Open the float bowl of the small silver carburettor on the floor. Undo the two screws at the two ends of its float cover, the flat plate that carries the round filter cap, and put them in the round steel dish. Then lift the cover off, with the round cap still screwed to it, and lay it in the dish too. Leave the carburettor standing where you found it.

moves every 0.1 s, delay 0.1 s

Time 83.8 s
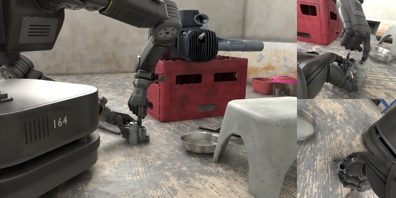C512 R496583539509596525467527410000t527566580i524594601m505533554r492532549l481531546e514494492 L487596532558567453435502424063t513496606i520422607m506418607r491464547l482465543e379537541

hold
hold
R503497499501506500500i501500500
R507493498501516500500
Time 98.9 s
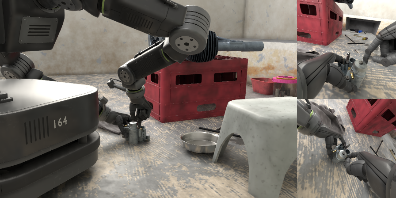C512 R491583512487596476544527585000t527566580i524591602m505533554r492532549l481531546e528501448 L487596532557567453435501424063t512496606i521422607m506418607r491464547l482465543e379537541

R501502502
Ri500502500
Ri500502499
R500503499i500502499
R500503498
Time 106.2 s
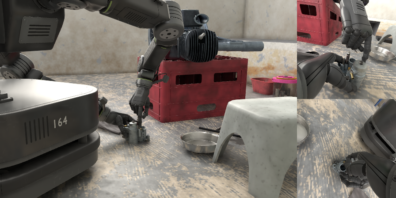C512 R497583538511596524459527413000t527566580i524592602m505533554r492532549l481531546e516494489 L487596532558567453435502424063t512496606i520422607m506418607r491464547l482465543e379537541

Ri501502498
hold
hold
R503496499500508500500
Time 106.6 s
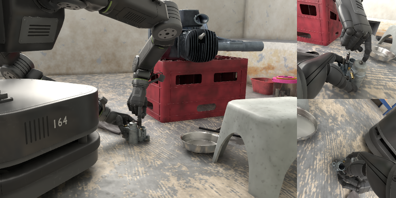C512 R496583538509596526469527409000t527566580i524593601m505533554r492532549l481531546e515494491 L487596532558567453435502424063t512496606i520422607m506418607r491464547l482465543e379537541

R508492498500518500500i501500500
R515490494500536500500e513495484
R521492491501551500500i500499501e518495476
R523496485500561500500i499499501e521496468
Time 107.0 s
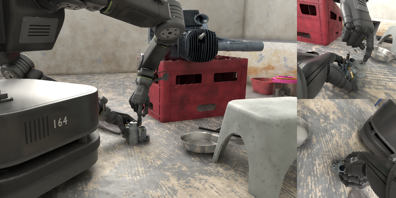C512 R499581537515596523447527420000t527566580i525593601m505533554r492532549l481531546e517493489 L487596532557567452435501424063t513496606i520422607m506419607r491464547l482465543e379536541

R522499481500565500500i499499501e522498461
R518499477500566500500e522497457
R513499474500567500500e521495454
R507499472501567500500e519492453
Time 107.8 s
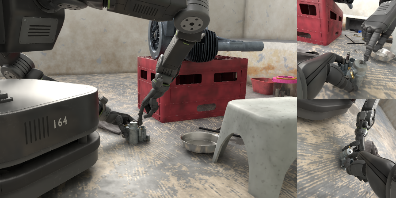C512 R507581520525596485419529552000t527566580i524592602m505533554r492532549l481531546e530488461 L487596532557567452435501424063t513496606i520422607m506419607r491464547l482465543e379536541

R479499477500567501500
R475499482501567501500
R474500487501567500500
R472501494501568500500
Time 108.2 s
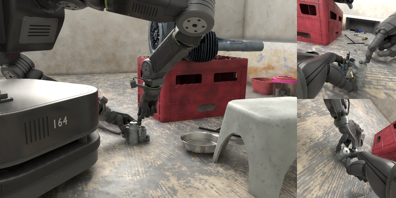C512 R500581512506596472479529593000t527566580i524592602m505533554r492532549l481531546e531490448 L487596532557567452435501424063t513496606i520422607m506419607r491464547l482465543e379536541

R473502499501564500500
R480503501502546499500
R490505501501525499500e496513509
R497505501e498505507
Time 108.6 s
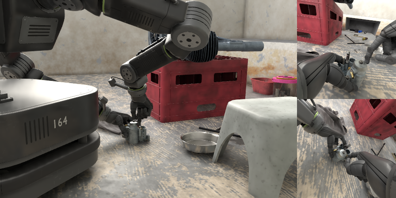C512 R491581511488596475541528587000t527566580i524592602m505533554r492532549l481531546e529499447 L487596532557567452435501424063t513496606i520422607m506419607r491464547l482465543e379536541

R499505500
R500503501
R500502501 Lt501477500
R501502502
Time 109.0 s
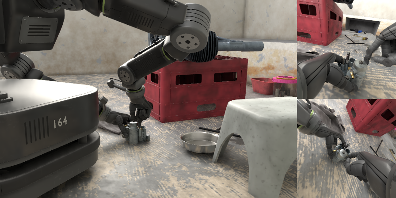C512 R491583511487596476545527585000t527566580i524591602m505533554r492532549l481531546e528500448 L487596532557567452435501424063t513496606i520422607m506418607r491464547l482465543e379536541

hold
R500502501i501503500
R500503500
hold
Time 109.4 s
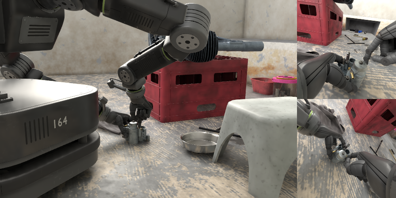C512 R491583512487596476545527585000t527566580i524591603m505533554r492532549l481531546e528500449 L487596532557567453435501424063t512496606i520422607m506418607r491464547l482465543e379537541

R500502499
Ri501506497
hold
R500501499i500506497
R500501499i500504498
hold
R501501499499497500500
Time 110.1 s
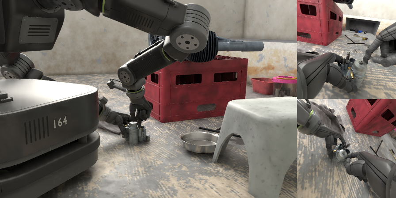C512 R491583511487596476545527585000t527566580i524592602m505533554r492532549l481531546e528500449 L487596532557567452435501424063t512496606i520422607m506418607r491464547l482465543e379537541

R508501499499481500500
R516501498499464500500 Lt504477500
R522501500499450500500
R525501503499445500500e507474504
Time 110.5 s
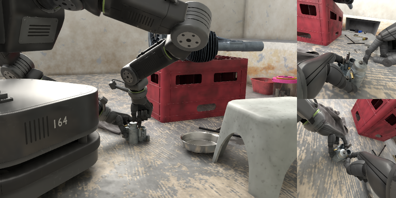C512 R493583511492596474529527592000t527566580i524592602m505533554r492532549l481531546e529498447 L487596532557567452435501424063t512496606i520422607m506418607r491464547l482465543e379537541

R524501507499444500500
R523501511500444500500
R521500515500444500500i501502500
R518500519500444500500
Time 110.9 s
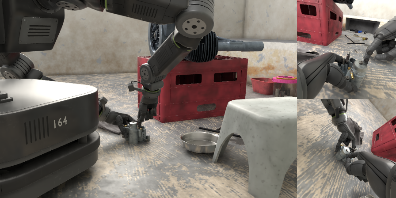C512 R501583513509596474468528591000t527566580i523593601m505533554r492532549l481531546e531490450 L487596532558567453435502424063t512496606i520422607m506418607r491464547l482465543e379537541

R515500522499444499500
R511501524499444499500
R506501525500444500500
R502501525500444500500
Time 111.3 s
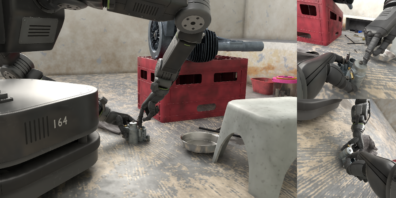C512 R507583520523596485419528552000t527566580i524594602m505533554r492532549l481531546e530489460 L487596532558567453435502424063t512496606i520422607m506418607r491464547l482465543e379537541

R497501525500444500500i501500500e485509541
R494501524500443499500e482507545
R490501523500443499500
R487501521500443499500i501501499
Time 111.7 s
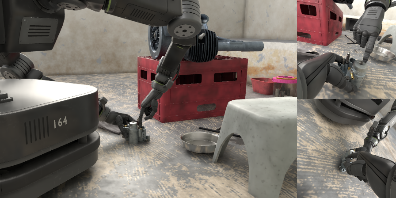C512 R507583528526596502404527492000t527566580i524593602m505533554r492532549l481531546e526492473 L487596532558567453435502424063t512496606i520422607m506418607r491464547l482465543e379537541

R483501518500444499500 Lt505477500
R481501516501444499500i501502499e480502534
R478501512501444499500i501501499e481499531
R478501509501446499500e483497526
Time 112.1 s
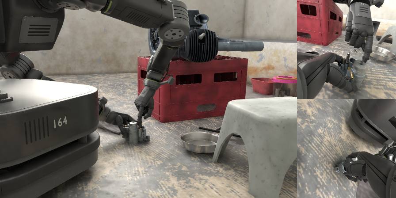C512 R502583535519596518428527435000t527566580i524592602m505533554r492532549l481531546e519494485 L487596532558567453435502424063t512496606i520422607m506418607r491464547l482465543e379537541

R484501505500461499500
hold
R497501501
Ri501502500
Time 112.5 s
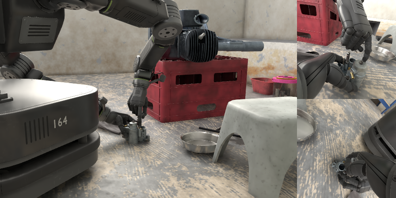C512 R496583538509596525467527409000t527566580i524592601m505533554r492532549l481531546e514493492 L487596532558567453435502424063t513496606i520422607m506418607r491464547l482465543e379537541

hold
R500500500501501500500
R503496499501507500500i501501500
R508492498501517500500
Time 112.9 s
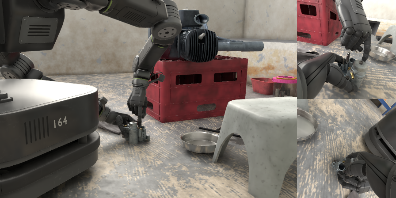C512 R496583538509596525468527409000t527566580i524592602m505533554r492532549l481531546e514493492 L487596532558567453435502424063t513496606i520422607m506418607r491464547l482465543e379537541

R515491494501535500500
R521493491501551500500e518497475
R523496486501562500500i499499500e521498468
R522498482500565500500e522496462
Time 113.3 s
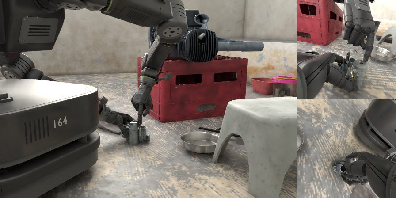C512 R501581536519596520433528431000t527566580i525593602m505533554r492532549l481531546e518493487 L487596532557567452435501424063t514496606i520422607m506419607r491464547l482465543e379536541

R518499477500566500500e522495458
R513499474500566500500e521494454
R507499471500567500500e519491453
R502499470501567501500e517487452
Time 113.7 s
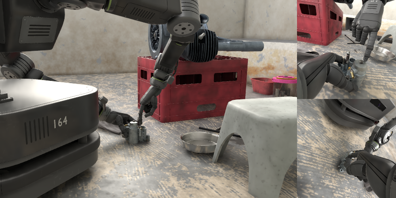C512 R508580528529596500404529497000t527566580i524592602m505533554r492532549l481531546e526491473 L487596532557567452435501424063t514496606i520422607m506419607r491464547l482465543e379536541

R496499471501567501500
R491499472501567501500 Lt501477500
R484499475500566501500e505505457
R479499477500566501500e501517457
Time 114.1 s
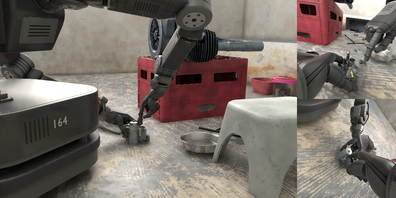C512 R506581517521596481431529567000t527566580i524592602m505533554r492532549l481531546e531486458 L487596532557567452435501424063t514496606i520422607m506419607r491464547l482465543e379537541

R476499482500567501500e498523464
R475499487501568500500e496522478
R473501494501568499500
R472502499502564499500
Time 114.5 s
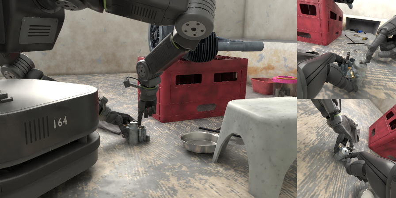C512 R497580511500596471497529596000t527566580i524592602m505533554r492532549l481531546e531492446 L487596532557567452435501424063t513496606i520422607m506419607r491464547l482465543e379537541

R480504502502546499500
R489505501
R497506501
R499505500
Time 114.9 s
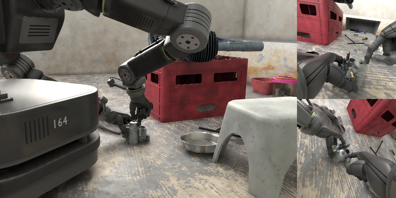C512 R491582511487596476544527586000t527566580i524592602m505533554r492532549l481531546e528500447 L487596532557567452435501424063t513496606i520422607m506419607r491464547l482465543e379536541

R500503501 Lt500477500m499522498
R500502501
R500502502
R501502502
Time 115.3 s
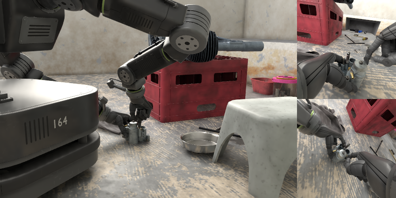C512 R491583511488596476544527586000t527566580i524591602m505533554r492532549l481531546e528501448 L487596532557567453435501424063t511496606i520422607m506418607r491464547l482465543e379537541

Ri500501500
R500501500
Ri500503499
R499501498 Lt503477500m498522497
Ri501504499
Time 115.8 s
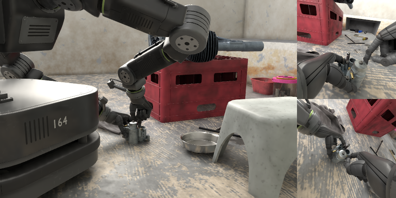C512 R491583512488596476544527586000t527566580i524590603m505533554r492532549l481531546e528501448 L487596532557567453436501424063t511496606i520422607m506418607r491464547l482465543e379537541

Ri501504499
hold
Ri500502499
Lt504477500i499513501
R501501500499497500500
